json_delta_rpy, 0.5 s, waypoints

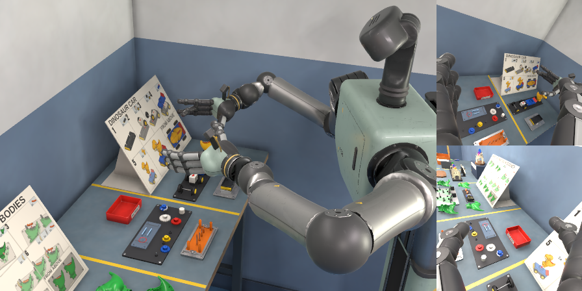R 496 -439 284, 76 63 -14, 64 -73 24, 105, tips 0 -63 146, 23 98 133, 0 60 147, -23 98 133. L 515 -36 445, 57 -82 -7, -76 -56 33, 126, tips 0 76 145, 23 -74 147, 0 -74 147, -23 -74 147. Camera 527 1134 1118, -5 -86 -50, -100 5 2

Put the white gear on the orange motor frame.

{"right": {"position": {"x": 12.1, "y": 22.9, "z": -30.9}, "rotation": {"roll": -35.3, "pitch": -13.5, "yaw": 27.9}, "grip": 0.58, "thumb": {"thumb_x": 0.0, "thumb_y": 13.2, "thumb_z": -0.5}, "index": {"index_x": 0.0, "index_y": 4.3, "index_z": -4.2}, "middle": {"middle_x": 0.0, "middle_y": -20.9, "middle_z": -6.8}, "ring": {"ring_x": 0.0, "ring_y": 4.3, "ring_z": -4.2}}, "left": {"rotation": {"roll": -0.1, "pitch": 0.0, "yaw": 0.0}}}
